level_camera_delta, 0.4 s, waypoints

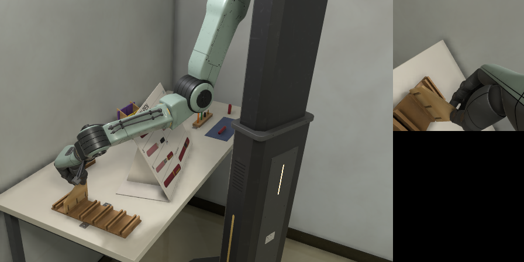R -326 721 1056, 15 90 41, -91 -3 40, 0, tips 20 46 148, 31 64 150, 7 64 149, -13 49 75. Base. Camera 817, 3 45 89, 100 -6 0

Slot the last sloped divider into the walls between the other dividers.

R501482500500500500500t504531486i496484493m500486492r500501496 B500500500
